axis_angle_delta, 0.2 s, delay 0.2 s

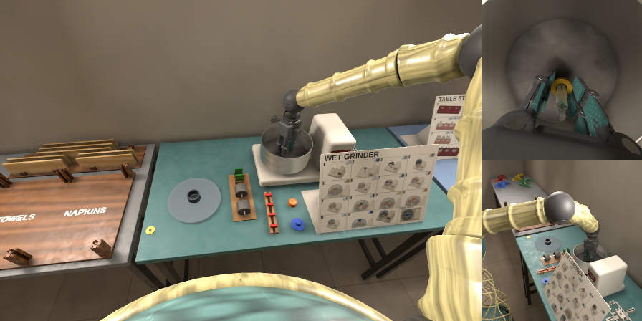R 792 -281 968, 0 1 -100, 56 -83 -1, 34. Base. Camera 130 -10 1613, 68 -8 -72, -12 -99 0

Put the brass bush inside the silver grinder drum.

position: 0.0 0.0 -1.2; rotation: 0.42 -0.90 -0.12 0.1; gripper: 2.9
base: 0.0 0.0 0.0
